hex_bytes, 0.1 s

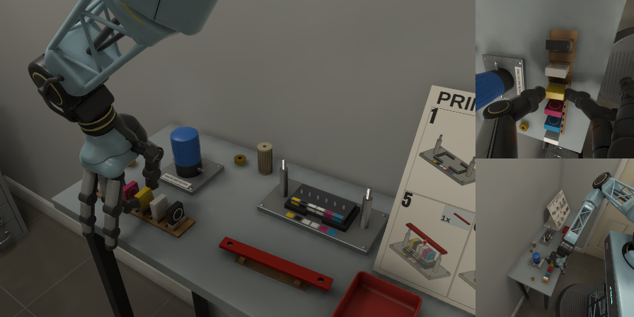R -211 484 618, 15 97 21, -55 26 -79, 29, tips 0 -27 175, 30 112 167, 0 25 177, -30 113 166. Camera 536, -3 56 83, 100 6 0

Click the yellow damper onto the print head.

8267C9747800800800E818008008008007E08188008008008007E3816
